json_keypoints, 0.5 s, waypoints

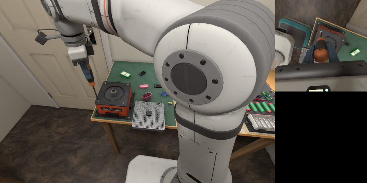R 344 404 274, 0 0 -100, 89 46 0, 31. Base. Head 8 48. Camera 2 161 579, 66 9 -74, 14 -99 0
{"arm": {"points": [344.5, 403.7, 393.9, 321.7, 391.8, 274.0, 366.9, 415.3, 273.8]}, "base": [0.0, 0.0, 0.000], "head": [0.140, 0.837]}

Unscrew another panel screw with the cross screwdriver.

{"arm": {"points": [343.7, 403.3, 387.7, 324.2, 410.6, 267.7, 363.2, 396.1, 267.7]}}
